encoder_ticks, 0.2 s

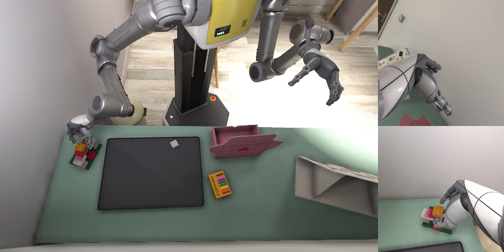R joints -35 40 22 125 2 -102 140, 204 -720 137, 36 -37 -86, -75 -66 -3, 29, tips 13 19 134, 17 82 136, 7 47 80, -11 43 71. L joints 20 -7 2 144 -162 82 -113, 525 15 440, 47 -86 -20, -88 -46 -10, 104, tips 9 10 133, 25 -112 135, 6 -113 135, -11 -113 131. Torso joints 778. Base. Camera 677 -520 943, -38 25 -89, 47 88 5
1645,2498,2301,3466,2069,891,3638,29,13,19,134,17,82,136,7,47,80,-11,43,71,2277,1971,2076,3685,206,2976,767,104,9,10,133,25,-112,135,6,-113,135,-11,-113,131,778,0,0,2048

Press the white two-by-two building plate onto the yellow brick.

1646,2498,2301,3466,2069,891,3638,32,12,16,135,16,86,137,7,47,80,-11,43,71,2277,1971,2076,3685,206,2975,767,104,9,10,133,25,-112,135,6,-113,135,-11,-113,131,778,0,0,2048
